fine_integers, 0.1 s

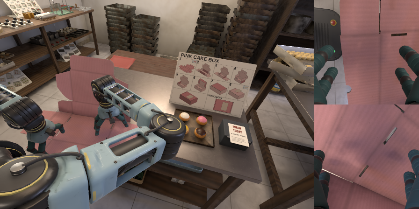R 444 -135 899, -1 0 -100, -64 77 0, 112, tips 19 -66 131, 19 66 131, -19 66 131, -19 -66 131. L 293 53 901, 17 18 -97, 98 8 19, 90, tips 19 53 131, 19 -53 131, -19 -53 131, -19 53 131. Base. Camera 44 -417 1447, 74 14 -66, 26 -96 8
44356,-13518,89899,10637,-29504,-41,11170,1876,-6627,13136,1857,6571,13084,-1857,6619,13115,-1857,-6636,13118,29262,5283,90093,20942,23014,3894,8963,1856,5297,13139,1857,-5286,13076,-1857,-5315,13095,-1857,5316,13096,0,0,0

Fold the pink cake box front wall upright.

44616,-10778,89838,7361,-30482,-64,11170,1875,-6622,13140,1857,6653,13127,-1857,6523,13090,-1857,-6568,13128,28981,5070,89979,20886,23119,3862,8994,1856,5311,13137,1857,-5311,13073,-1857,-5341,13091,-1857,5350,13090,-14,-2,-1
